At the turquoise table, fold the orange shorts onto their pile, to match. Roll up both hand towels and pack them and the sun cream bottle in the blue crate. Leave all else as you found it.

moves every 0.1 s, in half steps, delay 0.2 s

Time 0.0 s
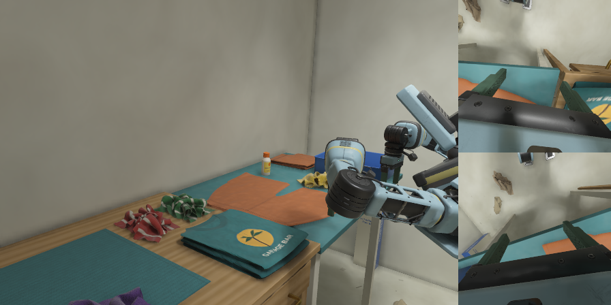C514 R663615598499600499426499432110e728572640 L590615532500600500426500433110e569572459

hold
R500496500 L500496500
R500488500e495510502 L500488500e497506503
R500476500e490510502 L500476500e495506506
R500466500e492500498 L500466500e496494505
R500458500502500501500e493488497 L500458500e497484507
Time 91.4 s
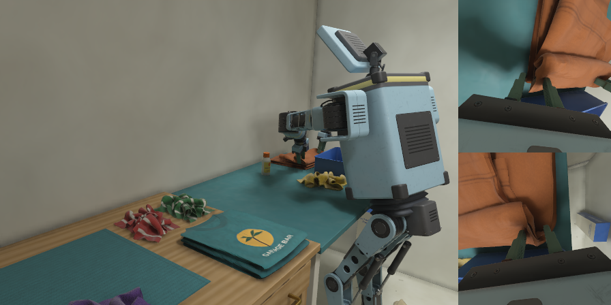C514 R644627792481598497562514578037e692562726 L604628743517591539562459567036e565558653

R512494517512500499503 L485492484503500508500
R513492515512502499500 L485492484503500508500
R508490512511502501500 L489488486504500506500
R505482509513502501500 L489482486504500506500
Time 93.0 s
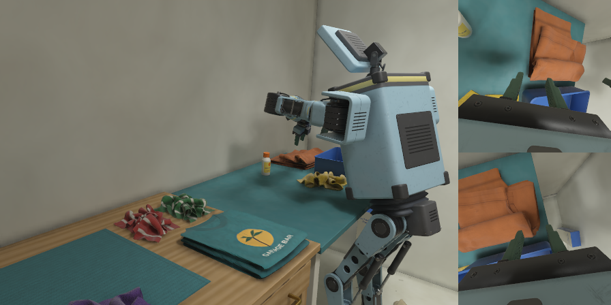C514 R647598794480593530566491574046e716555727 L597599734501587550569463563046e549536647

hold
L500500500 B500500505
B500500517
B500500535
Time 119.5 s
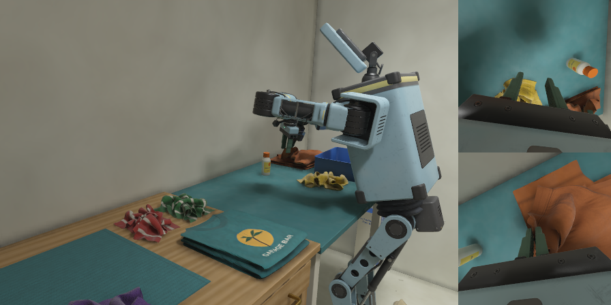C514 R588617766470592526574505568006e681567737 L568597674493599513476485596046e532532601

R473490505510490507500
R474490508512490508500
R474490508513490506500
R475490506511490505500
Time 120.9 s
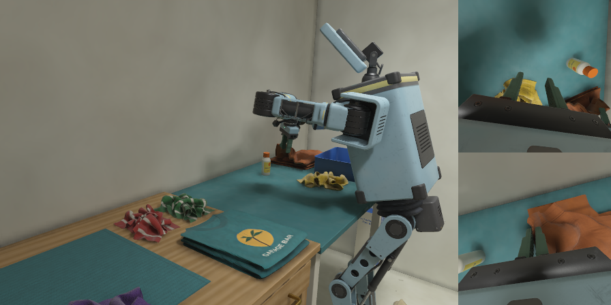C514 R578611772459585534564500577006e676566737 L568597674493599513476485596046e532532601

R493492521504500502500
R493494521
R493496521501500503500
R489496519501500503500
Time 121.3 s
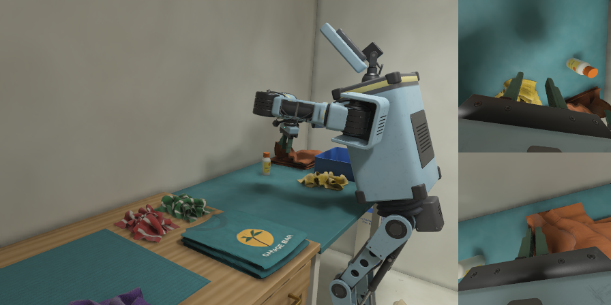C514 R577610776458584535564500577006e675565737 L568597674493599513476485596046e532532601

R487498518503500503500
R485502518
R485506519503500503500
R482510520
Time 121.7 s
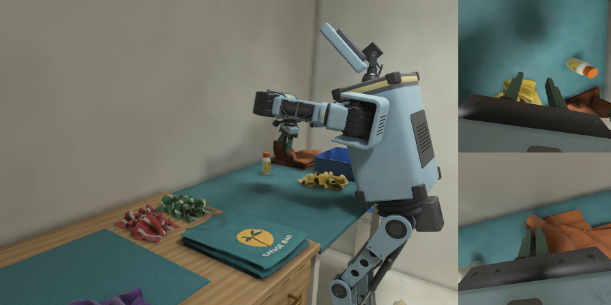C514 R574609780457583536564500577006e672565737 L568597674493599513476485596046e532532601

R480516519504500502500
R481518518503500503500
R484520517503500503500
R489522515
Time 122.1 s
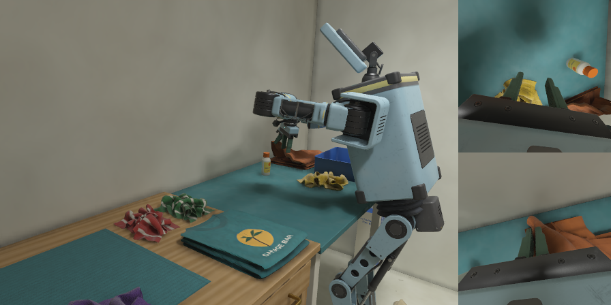C514 R571611784455581538564500577006e667566736 L568597674493599513476485596046e532532601

R491524509501500503500
R495524502502500501500
R496522498499500497500
R496522494
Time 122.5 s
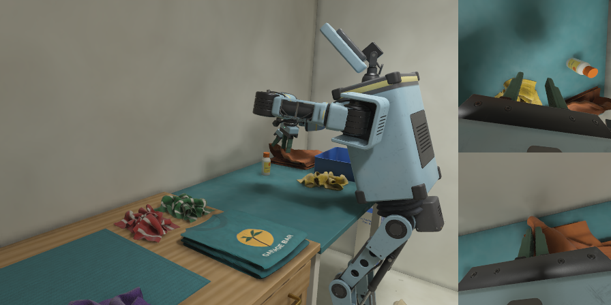C514 R568616787454580538564500577006e664567734 L568597674493599513476485596046e532532601

R494524493497500497500
R493528492497500497500
R491524491497500497500
R496516494
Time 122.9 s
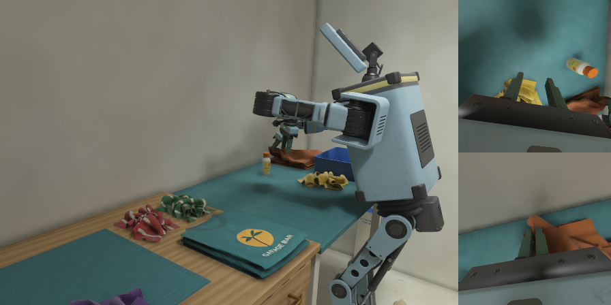C514 R567621786455581538564499577006e661569733 L568597674493599513476485596046e532532601

hold
R500500500
hold
R499502497
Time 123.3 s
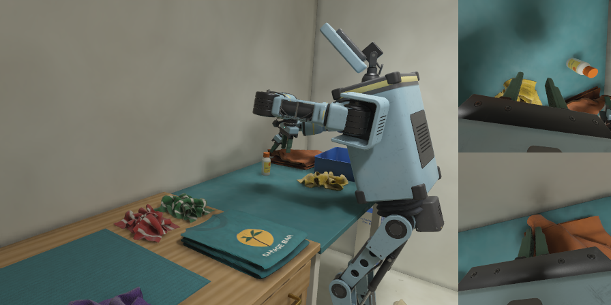C514 R566625785457582537564499577006e659570731 L568597674493599513476485596046e532532601

R503516493496500498500
R508530488495500496500
R508532488495500496500
R505524489495500496505
R502512492
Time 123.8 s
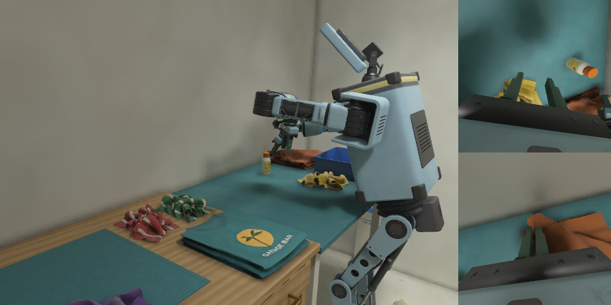C514 R567628784458584535564500577006e659571731 L568597674493599513476485596046e532532601

R498504495501500498514
R497502497
R495500496500500500511
hold
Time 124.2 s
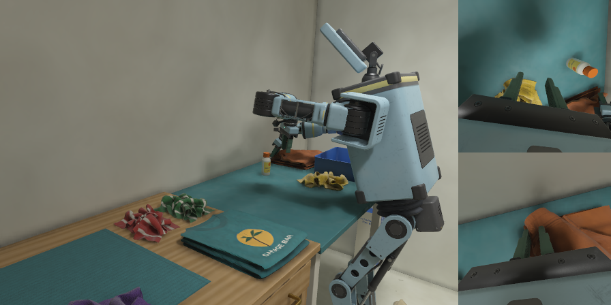C514 R567631782460585534564500577023e658572730 L568597674493599513476485596046e532532601

R499496497
R502474496
R506452496
R510438498
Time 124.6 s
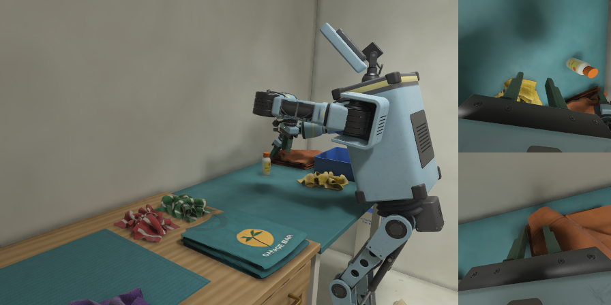C514 R567631781460585534564500577034e658572730 L568597674493599513476485596046e532532601

R512442497498498499503
R514460502
R521484507499500497500
R528498515
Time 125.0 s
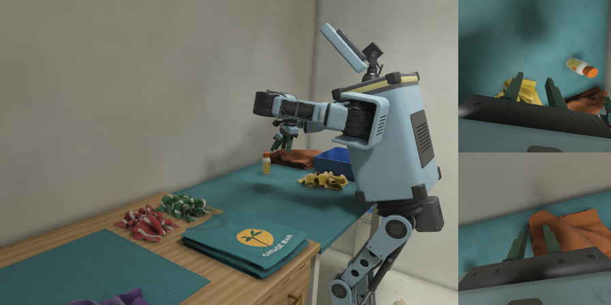C514 R569618780460585533564500577037e663567734 L568597674493599513476485596046e532532601

R539498526498500499500
R550498536496500498500
R555498543
R563498551499500497500
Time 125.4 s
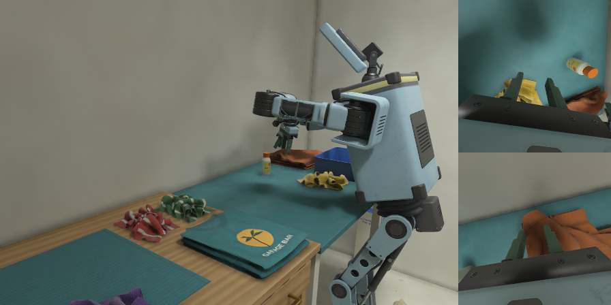C514 R574617784461586533564500577037e667567735 L568597674493599513476485596046e532532601

R569498556499500497500
R575498561499500497500
R575500561498500499500
R548500540498500499500
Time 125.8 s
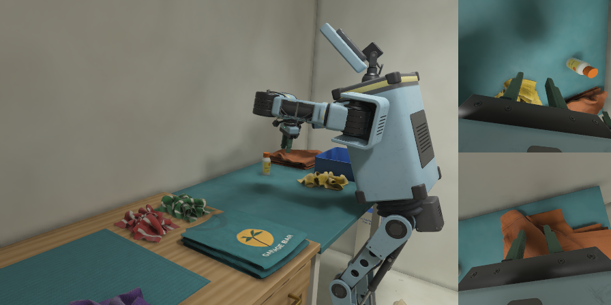C514 R589617796462587532564499577037e677565738 L568597674493599513476485596046e532532601

R518500515
hold
hold
hold
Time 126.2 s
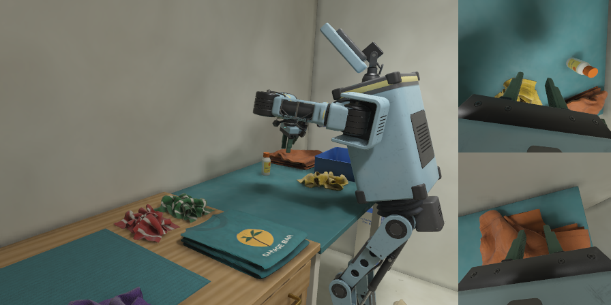C514 R598617803463588531564500577037e679564738 L568597674493599513476485596046e532532601

hold
R489522486499500497497
R478542472495500496500
R478550470494500495500
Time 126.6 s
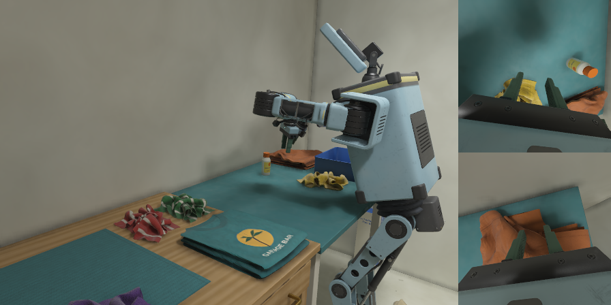C514 R597618802464588531564500577034e678564738 L568596674493599513476485596046e532532601

R487542481495500496500
R493536490
R497530497
R498524499
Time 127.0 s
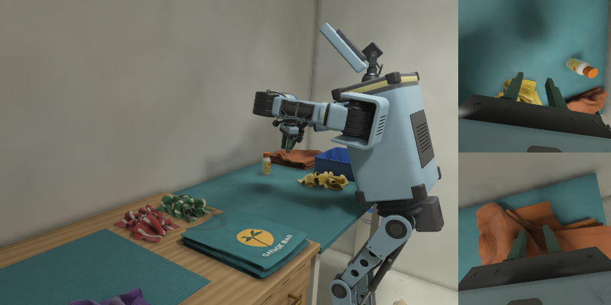C514 R594627797466590528564500577034e674568736 L568597674493599513476485596046e532532601

R500522500
R502518501
R500514500
hold
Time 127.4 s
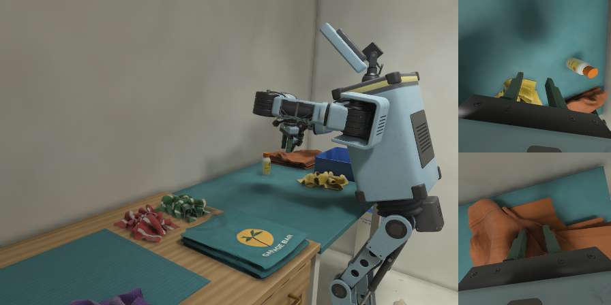C514 R594632797466590528564500577034e673569735 L568597674493599513476485596046e532532601

R500506500
hold
hold
R500504500501500498493
hold
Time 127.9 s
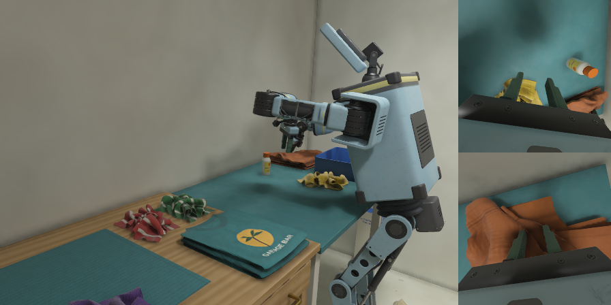C514 R594633797466590528564500577034e672570735 L568597674493599513476485596046e532532601

hold
hold
R500502500498500499493
hold
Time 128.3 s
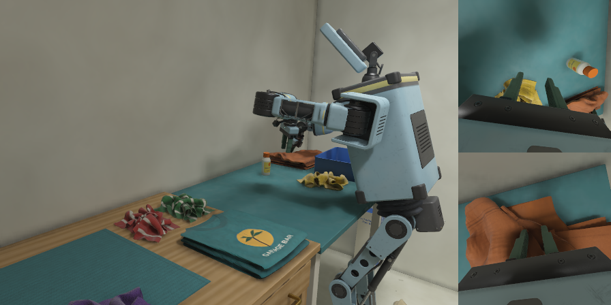C514 R594633797466590528564500577027e672570735 L568597674493599513476485596046e532532601

hold
hold
R500502500500500500493
hold
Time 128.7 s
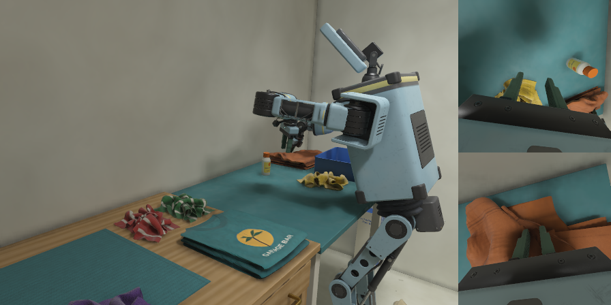C514 R594633797467590527564500577021e672570735 L568597674493599513476485596046e532532601

hold
hold
R502502501500500500493
R501502503500500500493
hold
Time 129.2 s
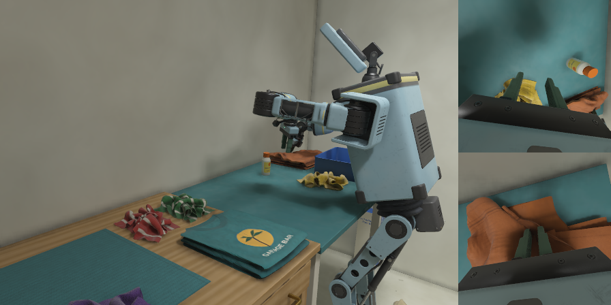C514 R594633797466590527564500577009e672570735 L568597674493599513476485596046e532532601

hold
hold
hold
hold
hold
hold
hold
R500502500
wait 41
R501488498
R502476496
